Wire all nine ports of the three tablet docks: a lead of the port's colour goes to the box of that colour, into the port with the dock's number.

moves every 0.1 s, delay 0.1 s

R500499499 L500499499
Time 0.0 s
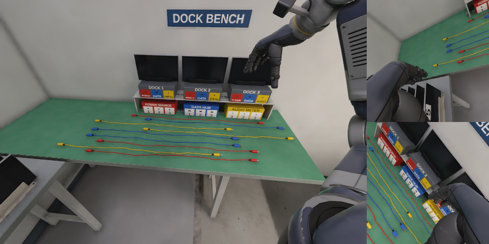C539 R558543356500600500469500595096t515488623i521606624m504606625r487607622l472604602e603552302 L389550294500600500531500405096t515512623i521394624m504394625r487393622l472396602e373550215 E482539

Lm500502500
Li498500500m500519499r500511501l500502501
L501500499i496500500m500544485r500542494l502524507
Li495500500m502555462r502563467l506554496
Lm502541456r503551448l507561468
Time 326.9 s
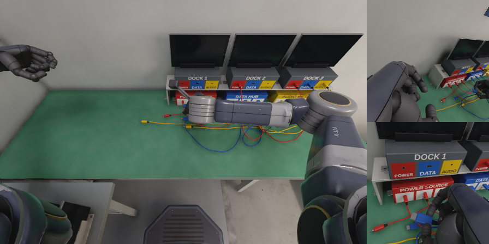C554 R508615350462588527557499582005t518533606i519560608m506545563r490543556l478541551e588571306 L405566341582556484481500402012t518472607i517434608m506457574r490460566l479461559e383584267 E500554

R553495506500515500500t501505498i501493497e528496482
R554495506500515500500t500503499i500496498e527497480
R554494506500515500500m500500501l501499501e525498479
R553494506500515499500r500500501e524498479
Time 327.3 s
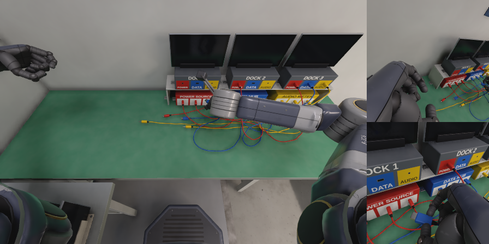C554 R532613354469588535575499567005t518532606i518560608m506545562r490543556l478542550e601569298 L405565341582556484481500402012t518472607i517434608m506457574r490460566l479461559e383583267 E500554

R553494506500515499500e520497480
R553494506500515499500e519495480
R553495506500515500500e517496480
R553495506501515500500e516496480
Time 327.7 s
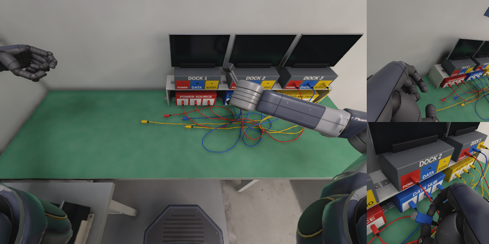C554 R555611357479589541588499548005t518532606i518560608m506545563r490543557l478541551e611568288 L405566341582556484481500402012t518472607i517434608m506457574r490460566l479461559e383583267 E500554

R552495507501516499500e512498484
R548496510500516499500e506499491
R537500514500515500500e499500501
R523504518500514500500e492501512
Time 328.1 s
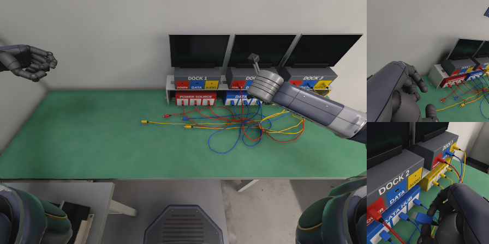C554 R575609361488588545596498529005t518532606i518560608m506545563r490543557l478541551e616567281 L405565341581556484481500402012t518472607i517434608m506457574r490460566l479461559e383584267 E500554

R511507521500513499500t500503498i501495497
R503508522501512499500
R500508521501510500500
R500507518500509500500
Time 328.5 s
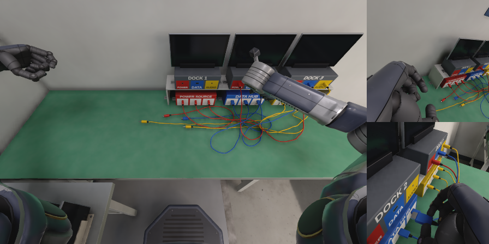C554 R582612371498588547600498508005t518532606i518560608m506545563r490543557l478541551e611568288 L405565341581556484481500402012t518472607i517434608m506457574r490460566l479461559e383583267 E500554

R500505511500506500500
R500502504
hold
hold
